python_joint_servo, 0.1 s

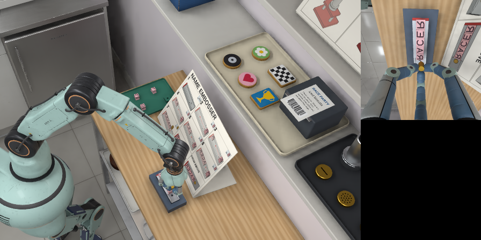R joints 72 32 91 11 54 -21, 156 -514 95, 1 1 -100, 54 -84 0, 10, tips 0 -13 147, 13 9 147, -8 5 145. Torso joints 254. Base. Camera -484 -876 1544, 51 29 -81, 54 -84 5
arm.servo_j([1.258, 0.564, 1.593, 0.192, 0.949, -0.365])
arm.gripper.move(0.010)
arm.move_thumb(0.000, -0.013, 0.147)
arm.move_index(0.013, 0.009, 0.147)
arm.move_middle(-0.008, 0.005, 0.145)
torso.move(0.254)
base.move(0.000, 0.000, 0.000)

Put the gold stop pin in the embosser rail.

arm.servo_j([1.266, 0.591, 1.599, 0.191, 0.910, -0.370])
arm.gripper.move(0.000)
arm.move_thumb(0.000, -0.008, 0.145)
arm.move_index(0.008, 0.002, 0.144)
